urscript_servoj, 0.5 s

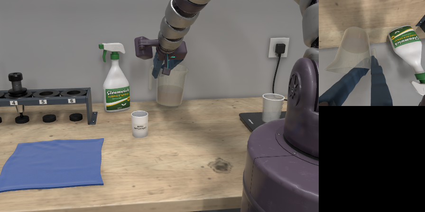R joints 13 20 -24 15 -6 3 37, 843 199 151, 72 11 -69, -13 99 2, 4. Torso joints 332. Camera -405 329 487, 93 -10 -35, -11 -99 0
servoj([0.2193, 0.3557, -0.4136, 0.2584, -0.1039, 0.0523, 0.6522])
rq_move(246)
set_torso([0.332])

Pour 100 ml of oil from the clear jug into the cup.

servoj([0.3192, 0.2941, -0.5110, 0.3403, -0.0451, -0.0484, 0.9132])
rq_move(255)
set_torso([0.331])
